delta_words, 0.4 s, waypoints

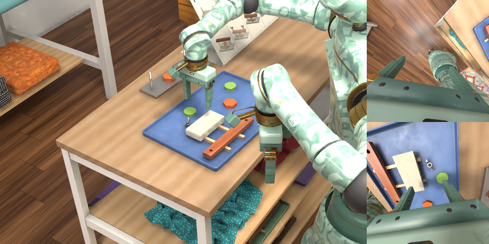R -19 1011 1421, -1 100 0, -76 0 64, 72. L 141 879 980, 0 100 0, 8 0 100, 110. Base. Camera 1098, -4 61 79, 100 6 0

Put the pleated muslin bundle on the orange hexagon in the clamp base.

R right 22 down 12 near 53 tipaway 0 L right 0 B500500500
